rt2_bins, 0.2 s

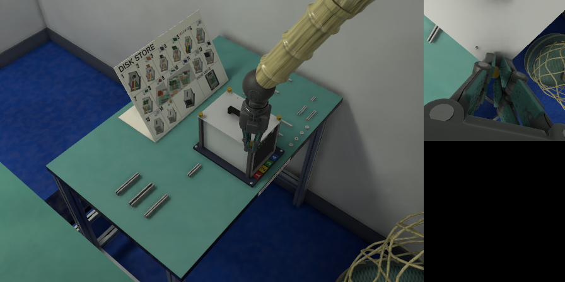R 663 -203 189, 1 1 -100, -99 13 -1, 10. Base. Camera 699 627 1187, 6 -63 -77, -99 -10 0

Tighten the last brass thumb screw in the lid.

0 128 128 128 129 128 49 235 128 128 128
